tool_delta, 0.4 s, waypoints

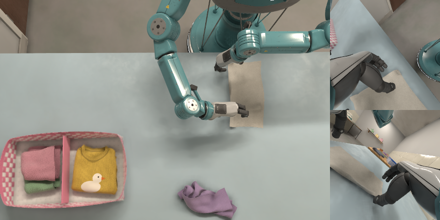R 253 1207 278, 45 89 0, 89 -45 -3, 57, tips 14 6 124, 21 78 125, 4 78 125. L 254 1206 470, 44 90 5, 89 -44 11, 52, tips 15 -15 124, 21 -83 126, 4 -80 126. Base. Camera 2042, 0 97 23, 100 0 0

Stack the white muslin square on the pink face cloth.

R504506480512496510491t501509500i500500500m500500500 L495513485515506490497t500500500i500504500m500502500 B500500500
